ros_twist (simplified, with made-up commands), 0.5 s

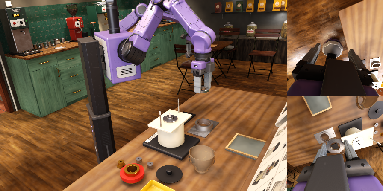R 265 -541 260, 0 0 -100, -94 -34 0, 57. L 586 36 254, 0 0 -100, 0 -100 0, 94. Base. Camera -294 -1345 633, 31 87 -38, 93 -37 -8

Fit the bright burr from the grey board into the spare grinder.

right_twist: {linear: {x: 0.001, y: 0.002, z: 0.001}, angular: {x: 0.00, y: 0.00, z: 0.00}}
right_gripper: {position: 0.047}
left_twist: {linear: {x: -0.001, y: 0.002, z: -0.001}, angular: {x: 0.00, y: 0.00, z: 0.00}}
left_gripper: {position: 0.094}
cmd_vel: {linear: {x: -0.278, y: -0.014}, angular: {z: 0.207}}
